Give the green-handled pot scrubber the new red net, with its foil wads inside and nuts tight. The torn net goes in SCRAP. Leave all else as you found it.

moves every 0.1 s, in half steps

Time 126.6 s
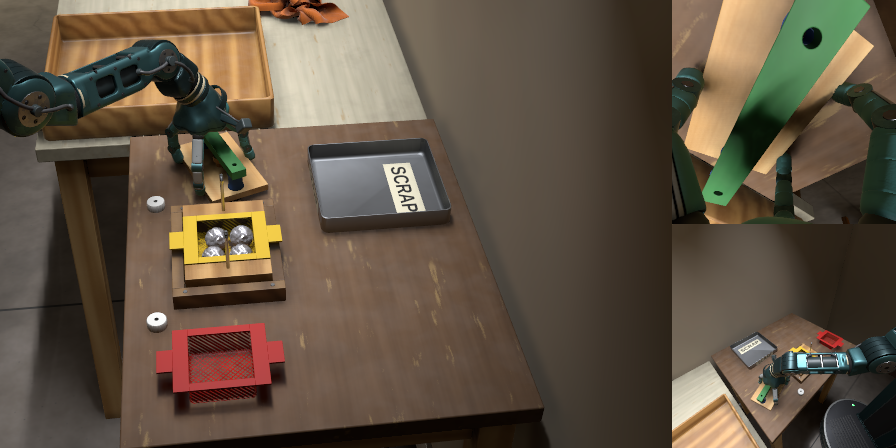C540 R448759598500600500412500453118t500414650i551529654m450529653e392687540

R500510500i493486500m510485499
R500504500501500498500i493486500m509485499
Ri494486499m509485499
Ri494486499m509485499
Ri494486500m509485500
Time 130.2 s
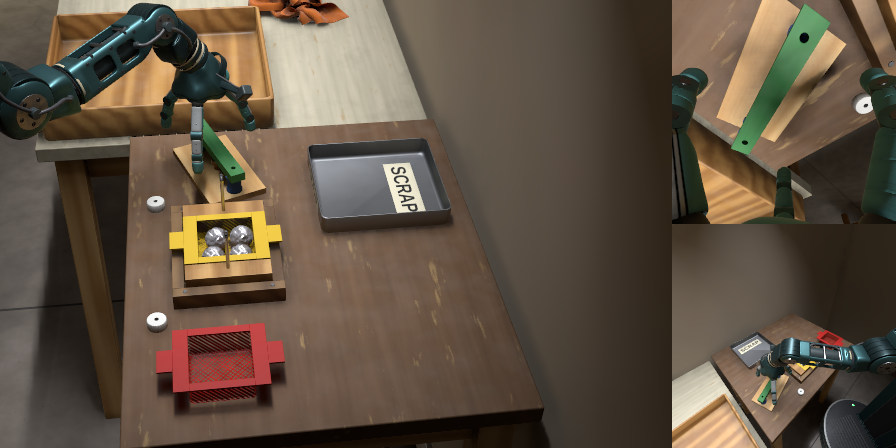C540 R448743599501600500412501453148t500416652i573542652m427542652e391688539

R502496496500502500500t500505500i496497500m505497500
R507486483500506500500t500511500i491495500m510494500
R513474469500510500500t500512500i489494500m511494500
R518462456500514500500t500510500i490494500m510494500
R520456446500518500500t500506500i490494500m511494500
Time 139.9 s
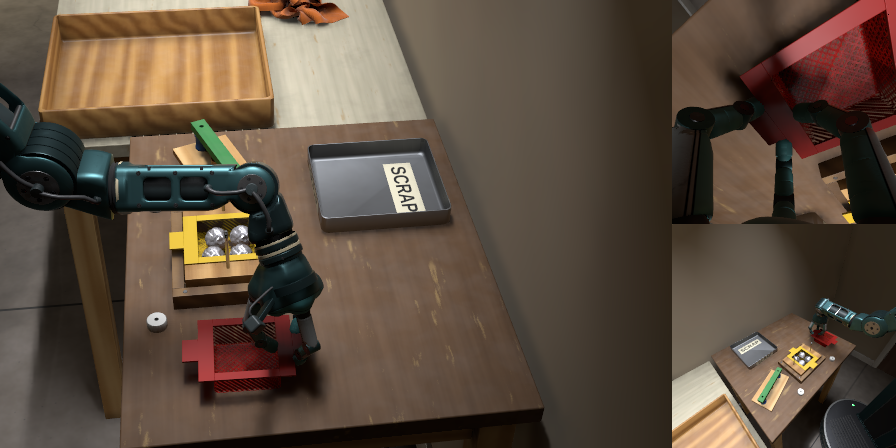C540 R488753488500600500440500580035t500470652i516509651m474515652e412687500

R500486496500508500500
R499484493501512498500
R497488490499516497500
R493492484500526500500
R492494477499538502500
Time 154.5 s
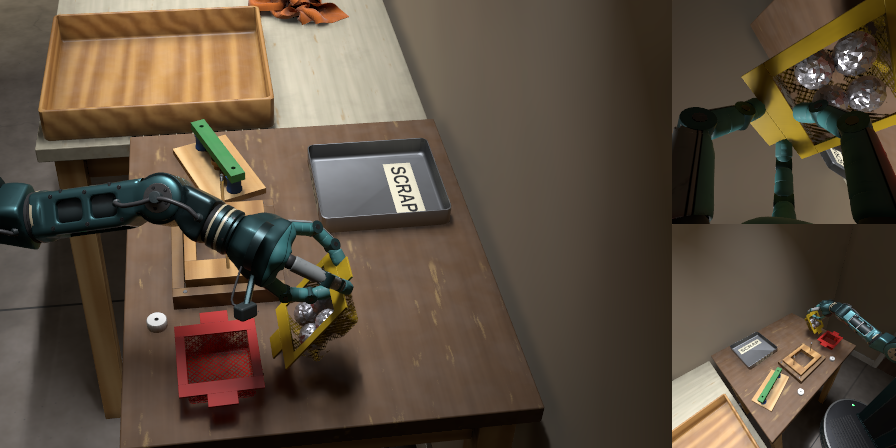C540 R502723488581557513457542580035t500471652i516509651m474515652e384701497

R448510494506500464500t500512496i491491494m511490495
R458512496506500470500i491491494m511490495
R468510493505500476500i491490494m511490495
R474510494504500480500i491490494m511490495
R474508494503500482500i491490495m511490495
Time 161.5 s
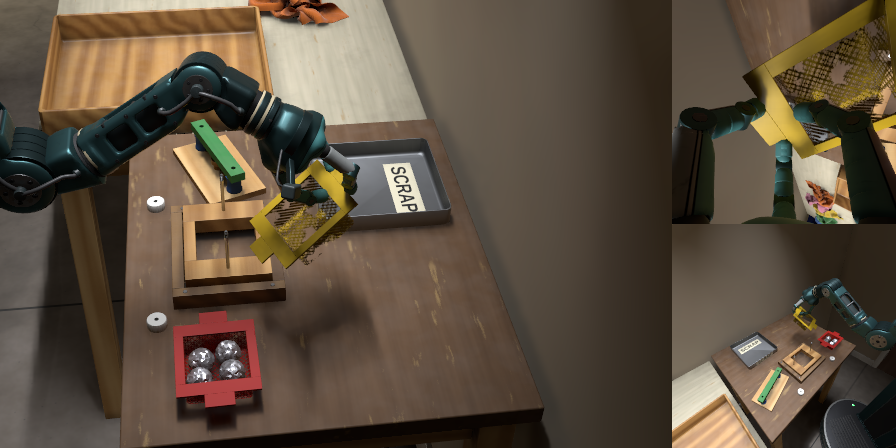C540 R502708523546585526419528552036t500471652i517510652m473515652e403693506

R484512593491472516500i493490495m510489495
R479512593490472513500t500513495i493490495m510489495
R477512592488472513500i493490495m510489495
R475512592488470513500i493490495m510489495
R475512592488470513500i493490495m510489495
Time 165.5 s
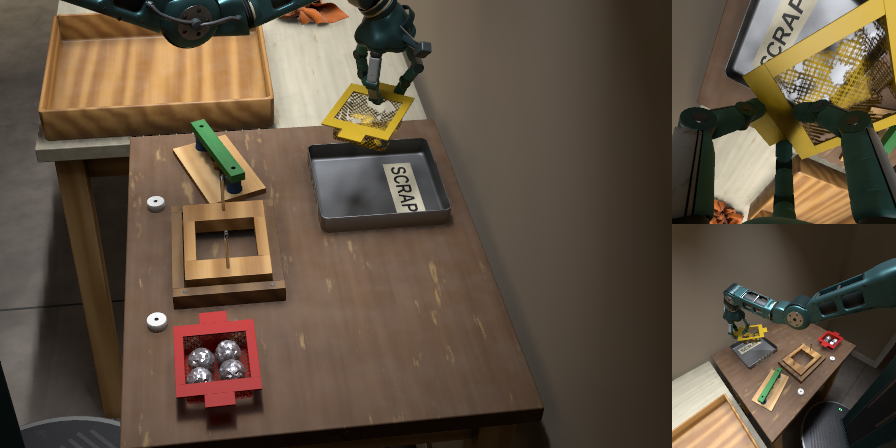C540 R524722604501600500401500485036t500472652i517510652m473515651e448668569

Rt500513495i493490495m510489495
Rt500512495i493490495m510489495
Ri493490495m510489495
R500502500t500514495i492489495m511488495 B500500500
R500522498t500516494i490488493m513487494
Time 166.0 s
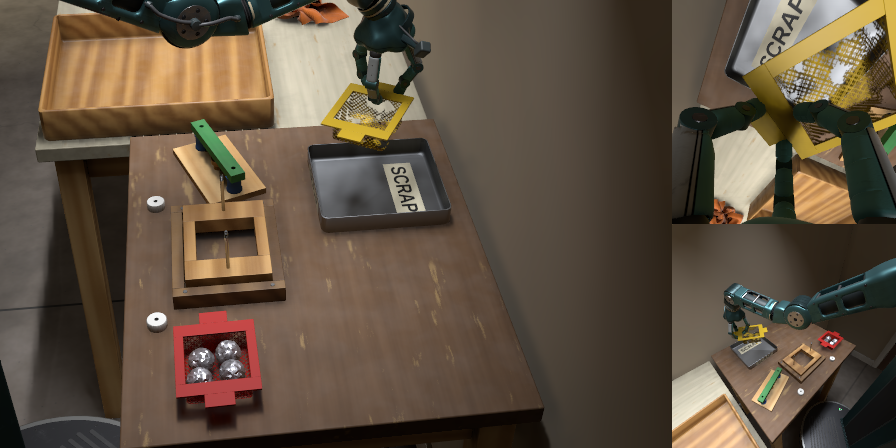C540 R524722604501600500401501485036t500472652i517510652m473515651e448668569

R499546494t500517493i488486491m515485492
R497566492i487486491m516485492
R499574492t500516494i487486492m516485492
R499566494i487486492m516485492
R500552498i488486492m516485492
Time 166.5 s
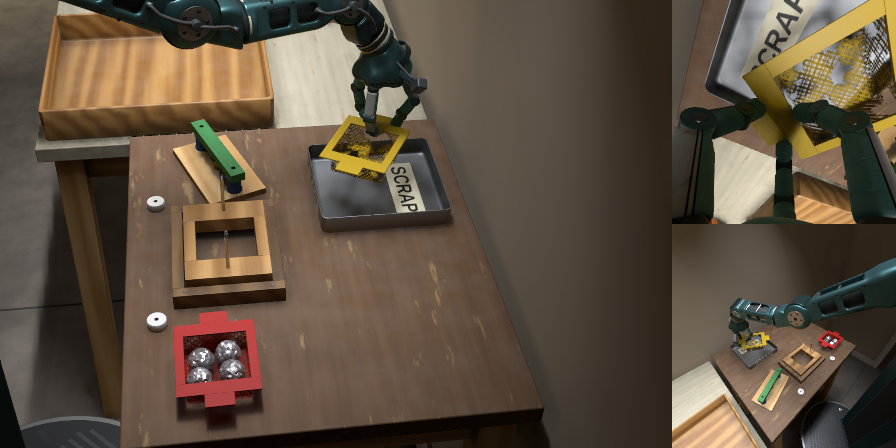C540 R523738602500600500401500485035t500472652i516509651m473515651e449668569

R502530502i487486492m516485492
R500512502i487486492m516485492
Ri487486492m516485492
Rt500512496i492489495m511488495
Rt500511496i494490495m510489496
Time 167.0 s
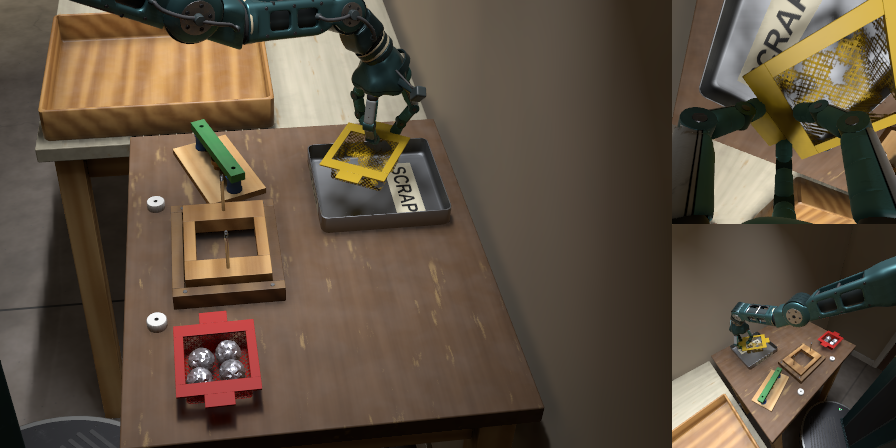C540 R523741602501600500401501485036t500471652i517510652m473515651e450666569

Rt500512496i493490495m510489496
R500504500t500514495i493490495m510489496
R500514500i493490495m510488495e502510500
R500530500i493490495m510488495e504524500
R500544498t500513495i493490495m510488495e506532503
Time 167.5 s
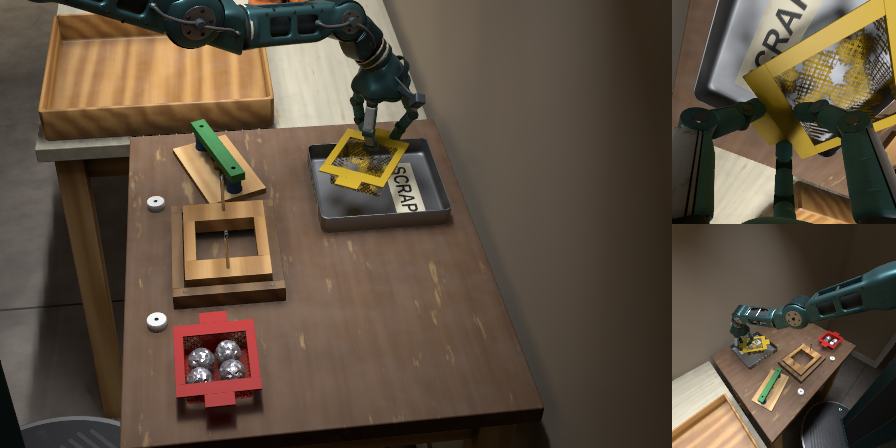C540 R523745602500600500401500485036t500472652i517510652m473516652e450668569

R502546500i493490495m510488495e506532503
R502540500i493490495m510488495e502540500
R500524500i493490495m510488495e496544498
Ri493490495m510488495e496528498
Ri493490495m510488495
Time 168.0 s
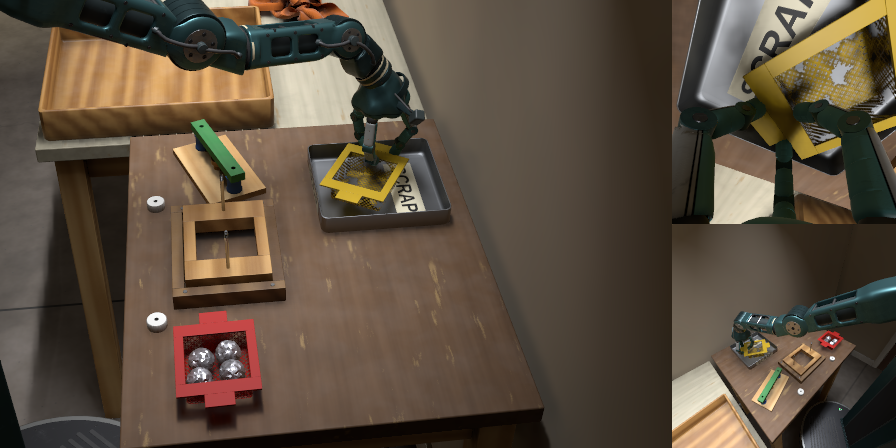C540 R524752602501600500401500485036t500472652i517510651m473516652e450677569

Ri493490495m510488495
Ri493490495m510488495
Ri493490495m510488495
Rt500507498i496495498m505494498
Rt500499500i500500501m501500500
Ri501500500m499500500
Rt500499500i501501500m499501500
Rt500498500i502501499m498501500
Rt500498500i502501500m498501500
Rt500491500i511506500m492504500
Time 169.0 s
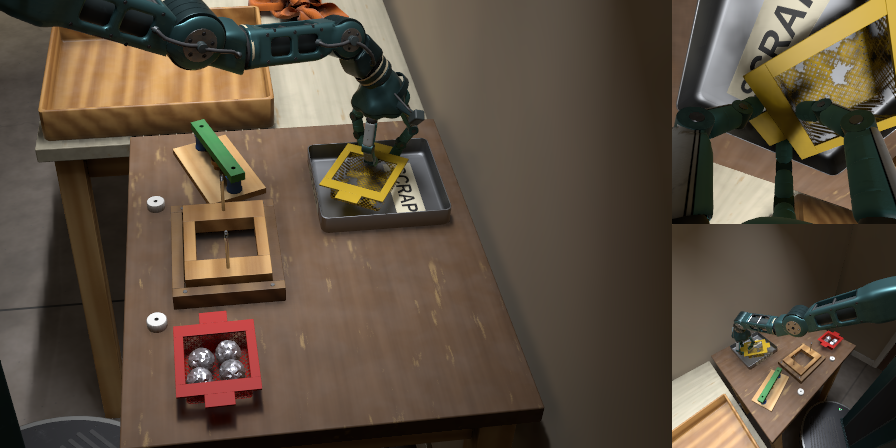C540 R523752602501600500401500485042t500468652i519511652m471517652e450677569

Rt500493500i513507501m494504501
Rt500496500m496502501
Rm501500500
Ri503502500m502499500
Rm502499500
hold
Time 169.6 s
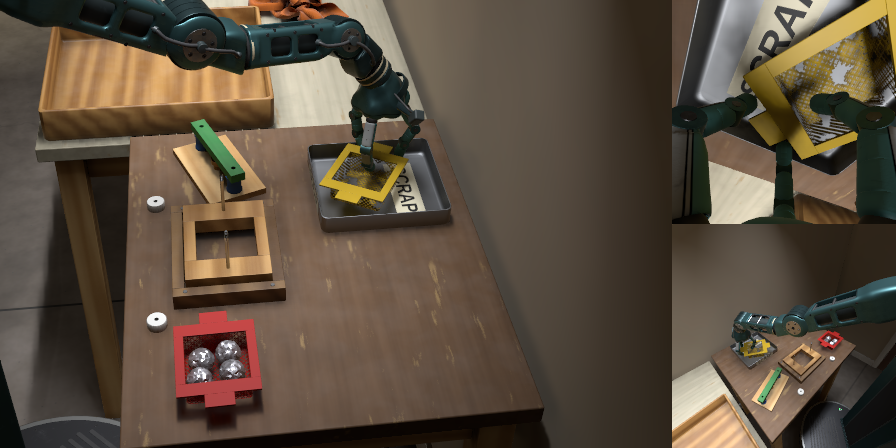C540 R523752602501600500401500485060t500462653i533519652m467519653e450677569

hold
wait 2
R500494500
R500486500500500502500
R500476500
R500468500
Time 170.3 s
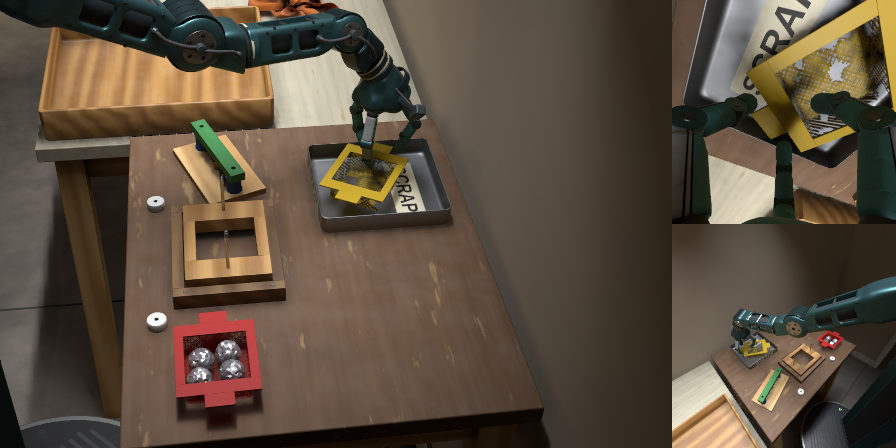C540 R523749602500600500401500485060t500462653i533519652m467519653e449677569

R497462490500502500500
R491452471500510500500
R481458439500522500500
R470476406500534500500
R463496383500542502500
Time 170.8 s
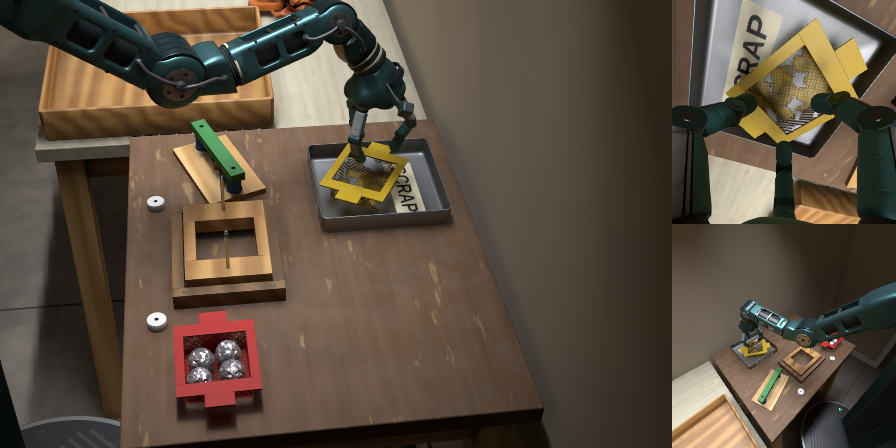C540 R519740588500600500400500502060t500462653i533519652m467519653e443689562

R462502375500544502500
R462504375500546502500
R462504377498546500500
R463504381498544500500
R465504387498542502500
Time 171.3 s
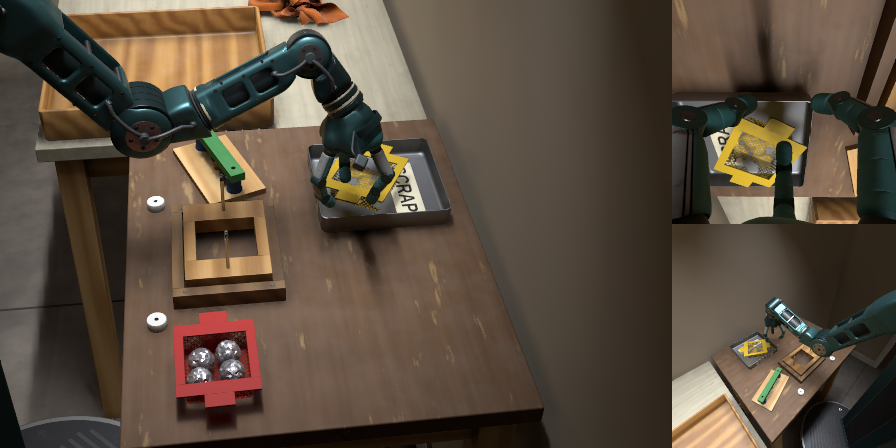C540 R510740560501600500407500537060t500462653i533519652m467519653e433701548

R470502406500534502500
R480502429498526502500
R489502458498516502500
R496502483
R498500496
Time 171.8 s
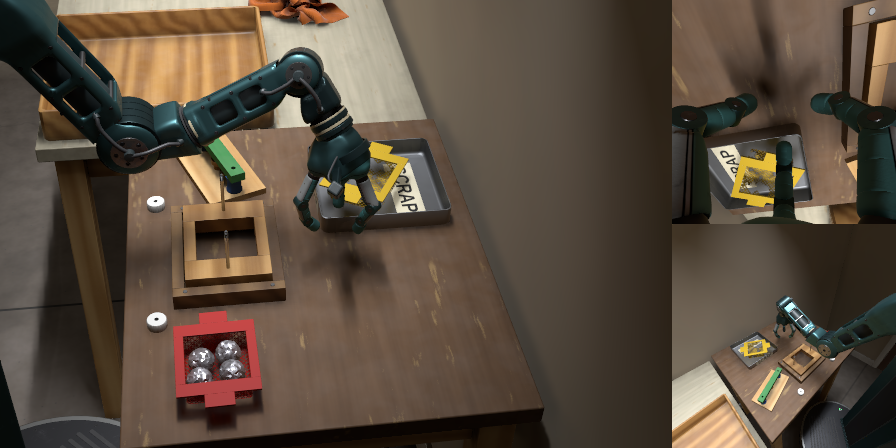C540 R505741544500600500417500555059t500462653i533519652m467519653e429704542

hold
hold
R500496500
R500482500e498484500
R500464502e498466500
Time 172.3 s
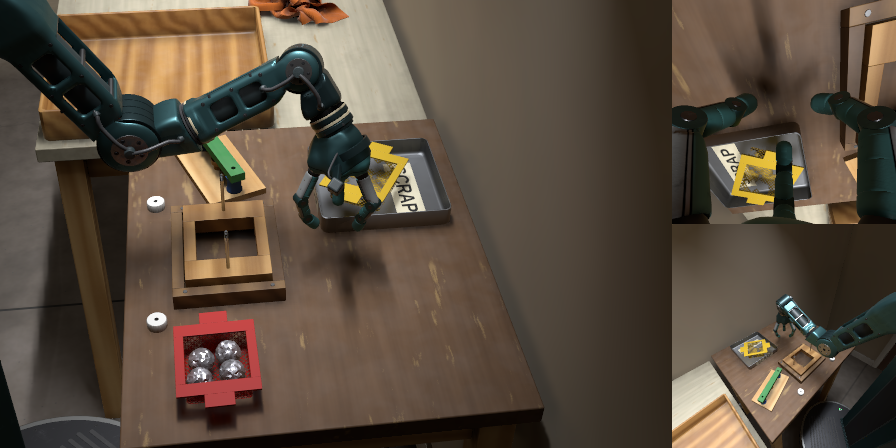C540 R505738544499600500417500555059t500462653i533519652m467519653e429703543

R500454502e498454500
R500456500e498456500
R500464500e498460500
R500478500e498476500
hold
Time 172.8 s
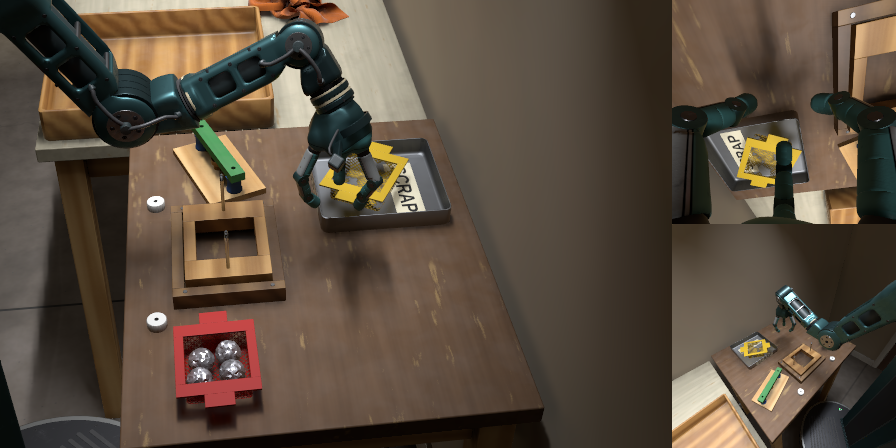C540 R505729544500600500417500555059t500462653i533519652m467519653e429693543

hold
R500500500
hold
hold
B495500498
B484500492
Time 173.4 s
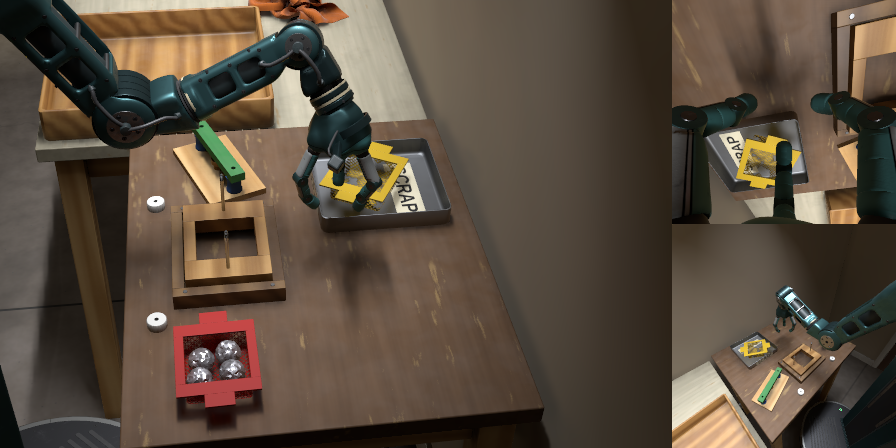C540 R505730543499600499417500555059t500462653i533519652m467519653e429693542

B469500484
B455501475
R493494489502500498500 B444502469
B438502467
B437502468
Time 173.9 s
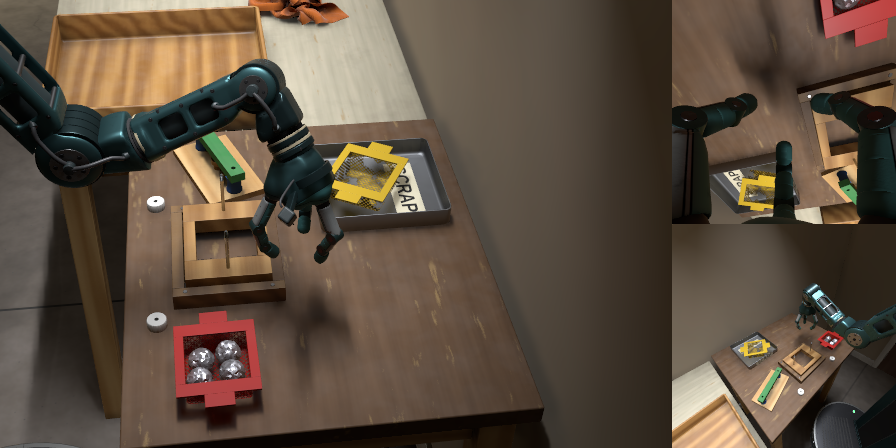C540 R489729511500600500422500563059t500462653i533519652m467519653e416693520

R500500502 B440502470
B447502473
B457501479
B470501486
R502502506 B485501494
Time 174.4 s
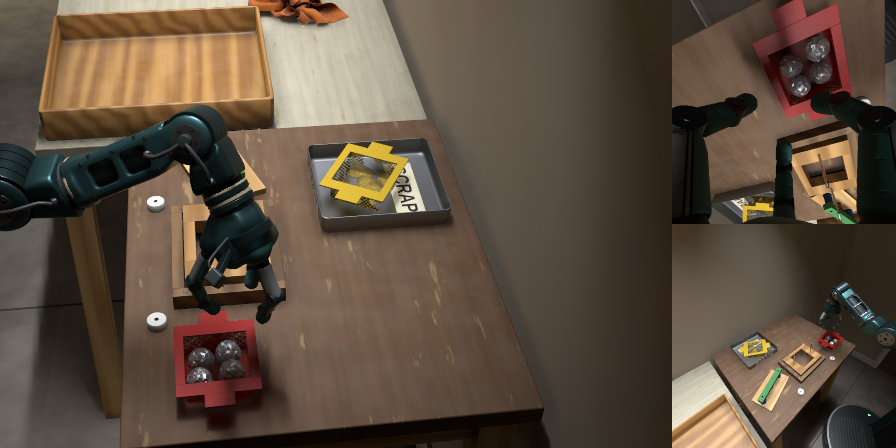C540 R473729484500600500427500569059t500462653i533519652m467519653e399693497

hold
hold
hold
hold
hold
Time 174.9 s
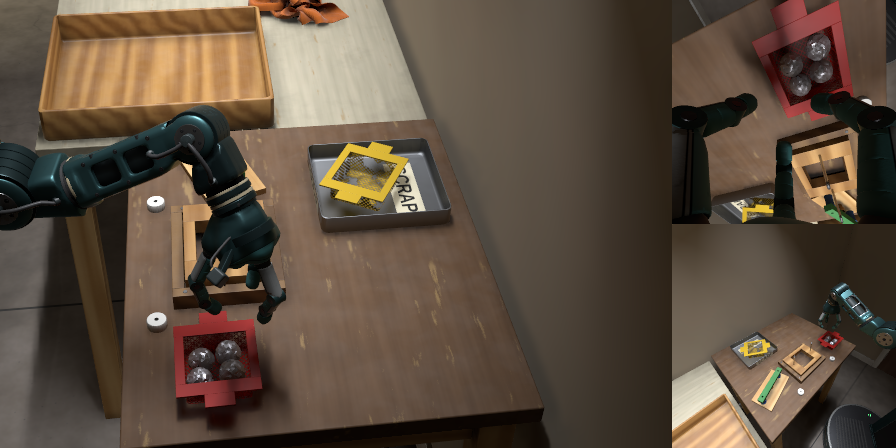C540 R474730485500600500427500569059t500462653i533519652m467519653e398693497

R493500490500512498500t500502500i499499500m502499500 B500500500
R495506488500528498500i497498499m503498499
R495514486500546500500t500508498i490494497m510494497
R493516482500558500500t500502500i498499500m502499500
R489516477502566494500t500508498i492495498m509495498
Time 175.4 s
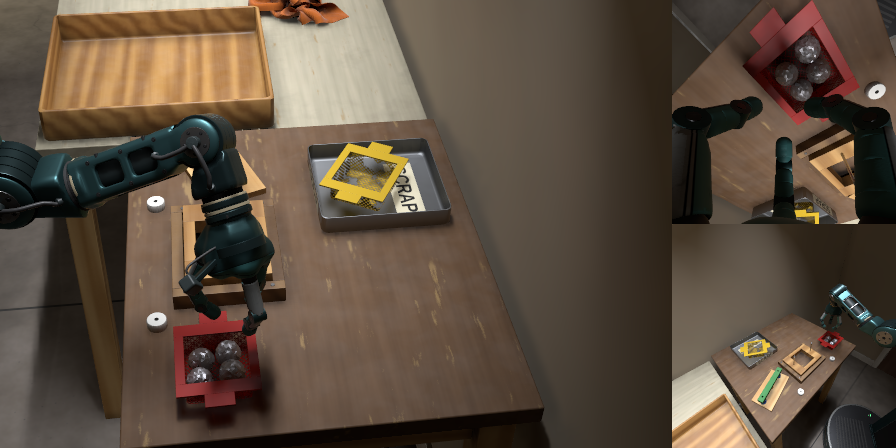C540 R472732481501600500455500589047t500467652i527516651m473516651e400693497

R486514473501570488500t500498501i503502502m496502502
R486516471501572486500t500497501i503502501
R486516473501574484500m495503501
R489518475503574484500
R488518475505572482500
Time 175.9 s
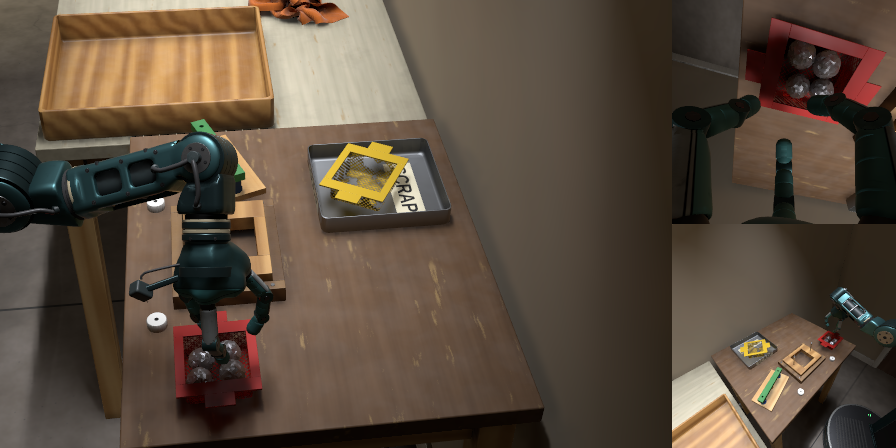C540 R469736474514599498518500598052t500465653i530517652m470517652e399693495

R488518473507572482500
R486518473509570481500
R487516475511566481500
R489514479511560481500
R491510484507546482500
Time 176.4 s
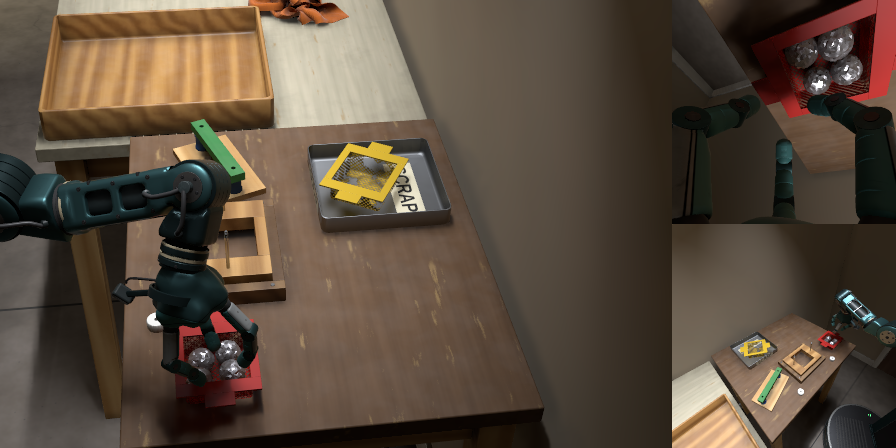C540 R466741468528596493568485572053t500465653i530517652m470517652e397694492

R493508488505532482500
R496504494501518488500
hold
R502498500500500500500
hold
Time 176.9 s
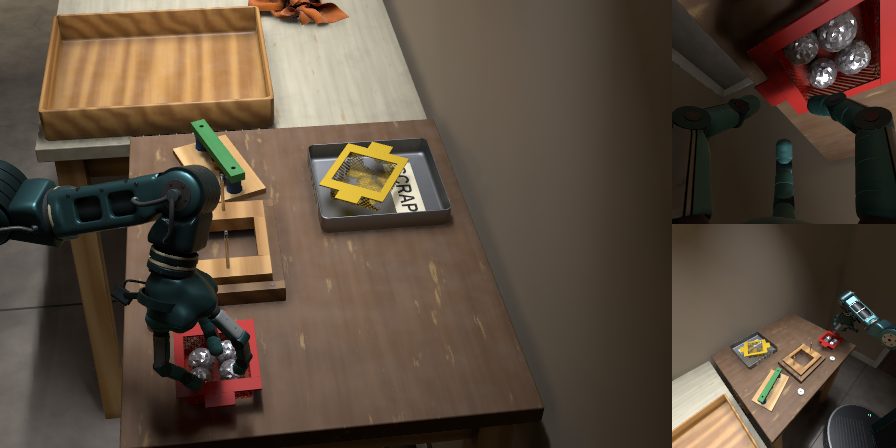C540 R466741467534594491574479564053t500465653i530517652m470517652e395695491

R502504500502500502500
R502518502505500514500
R504532502508498526500
R506538500508498532500
R506536500508500534500
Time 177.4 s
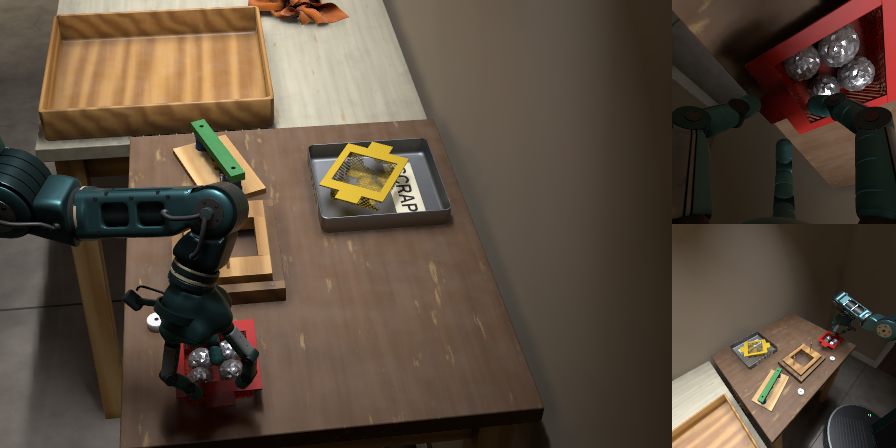C540 R466748467517598496576489564053t500465653i530517652m470517652e403690490

R506526500508500534500
R502518500508500530500
R498514500505500520500
R496514500
hold
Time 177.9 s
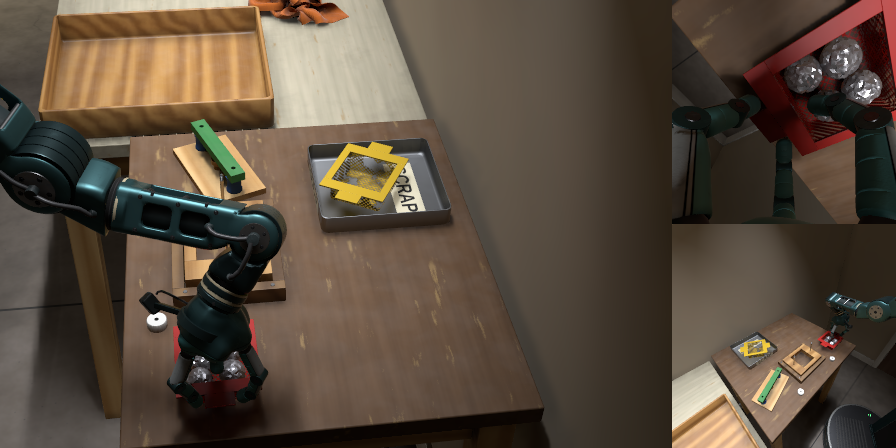C540 R466752467499600500577500563053t500465653i530517652m470517652e417678487

R498504500
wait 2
Rt500503500i498499500m502499500
Rt500505500i496498500m504498500
Rt500505500
Rt500505500i496498500m504498500
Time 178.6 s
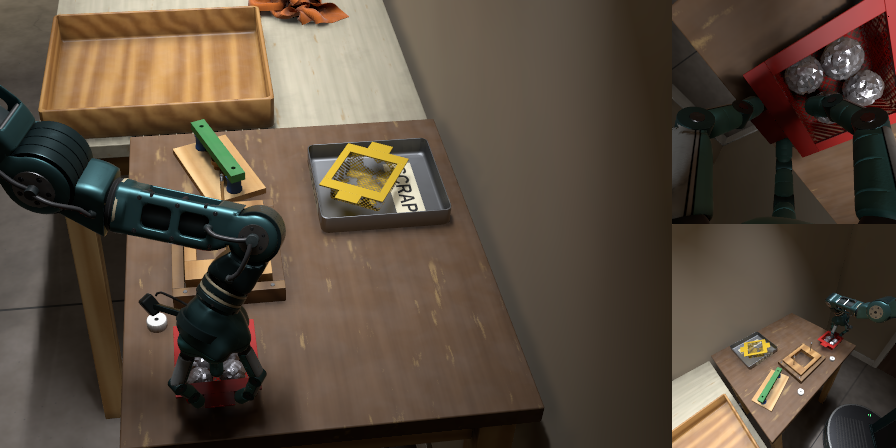C540 R466753467500600500577500563046t500469653i527516652m472516652e417678487

Rt500500499i496498500m499500500
Ri496498500
Ri496498501
Ri496498500
Rt500499500i496497500
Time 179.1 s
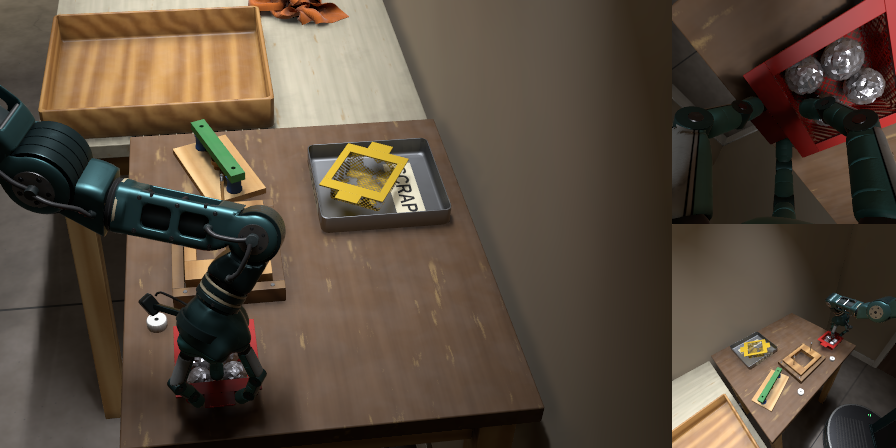C540 R466753467500600500577500563043t500469652i522513653m471517653e417678487

Ri495497500
Ri495497500
Ri495497500
Ri498499499m501499500
Rt500506498i491495495m509495497
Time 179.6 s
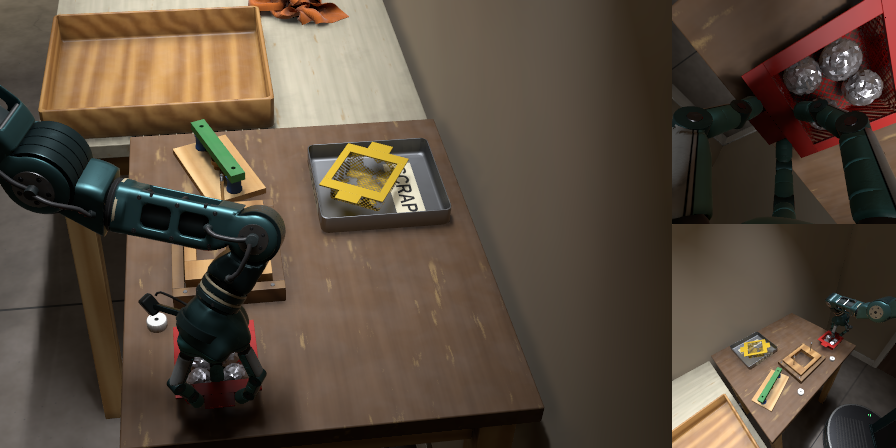C540 R466753467500600500577500563040t500468652i517510653m471517653e417678487

Rt500513496i484491490m517490493
Rt500516495i480488488m521488491
hold
Rt500514495m519489492
hold
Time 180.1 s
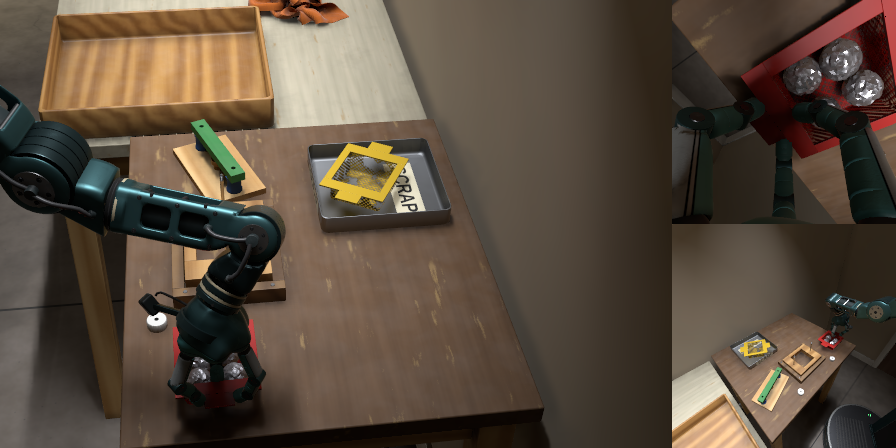C540 R466753467500600500577500563035t500470652i516509652m474515652e417678487

hold
R500490500
R500482500
R500480500500494500500
R500480500500486500500
